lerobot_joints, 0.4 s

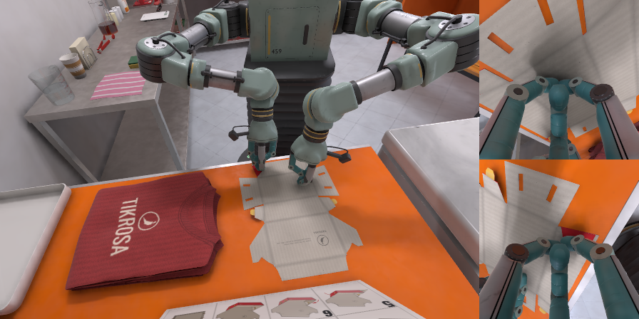R joints 95 25 -107 121 -147 92 74, 485 -72 27, 41 2 -91, -91 0 -41, 7, tips 0 -4 141, 9 5 147, 17 -9 108. L joints 99 21 -112 101 -115 71 77, 517 38 15, 18 -14 -97, 96 25 14, 6, tips 0 6 142, 7 -4 145, 17 10 108. Torso joints 273. Base. Camera 943 -43 571, -66 -14 -74, -12 99 -8
{"right_j1.pos": 95.0, "right_j2.pos": 25.2, "right_j3.pos": -107.3, "right_j4.pos": 121.2, "right_j5.pos": -146.7, "right_j6.pos": 92.3, "right_j7.pos": 74.0, "right_grip.pos": 5, "right_thumb_x.pos": 0.0, "right_thumb_y.pos": -4.2, "right_thumb_z.pos": 141.3, "right_index_x.pos": 8.8, "right_index_y.pos": 5.0, "right_index_z.pos": 146.5, "right_middle_x.pos": 17.0, "right_middle_y.pos": -9.4, "right_middle_z.pos": 108.3, "left_j1.pos": 98.9, "left_j2.pos": 20.7, "left_j3.pos": -112.4, "left_j4.pos": 101.3, "left_j5.pos": -114.5, "left_j6.pos": 70.5, "left_j7.pos": 76.5, "left_grip.pos": 4, "left_thumb_x.pos": 0.0, "left_thumb_y.pos": 5.7, "left_thumb_z.pos": 142.3, "left_index_x.pos": 7.0, "left_index_y.pos": -4.1, "left_index_z.pos": 145.0, "left_middle_x.pos": 16.9, "left_middle_y.pos": 9.6, "left_middle_z.pos": 108.1, "t1.pos": 272.8, "forward.pos": 0.0, "left.pos": 0.0, "turn_left.pos": 0.0}

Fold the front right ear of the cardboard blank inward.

{"right_j1.pos": 96.7, "right_j2.pos": 24.5, "right_j3.pos": -106.3, "right_j4.pos": 120.5, "right_j5.pos": -144.1, "right_j6.pos": 93.3, "right_j7.pos": 72.5, "right_grip.pos": 4, "right_thumb_x.pos": 0.0, "right_thumb_y.pos": -4.2, "right_thumb_z.pos": 141.9, "right_index_x.pos": 8.6, "right_index_y.pos": 5.0, "right_index_z.pos": 146.0, "right_middle_x.pos": 17.2, "right_middle_y.pos": -9.3, "right_middle_z.pos": 108.2, "left_j1.pos": 98.0, "left_j2.pos": 20.4, "left_j3.pos": -112.8, "left_j4.pos": 100.8, "left_j5.pos": -115.1, "left_j6.pos": 70.0, "left_j7.pos": 76.8, "left_grip.pos": 9, "left_thumb_x.pos": 0.0, "left_thumb_y.pos": 4.4, "left_thumb_z.pos": 141.2, "left_index_x.pos": 17.1, "left_index_y.pos": -8.2, "left_index_z.pos": 151.0, "left_middle_x.pos": 17.2, "left_middle_y.pos": 9.6, "left_middle_z.pos": 108.0, "t1.pos": 272.5, "forward.pos": -0.1, "left.pos": 0.0, "turn_left.pos": 0.0}
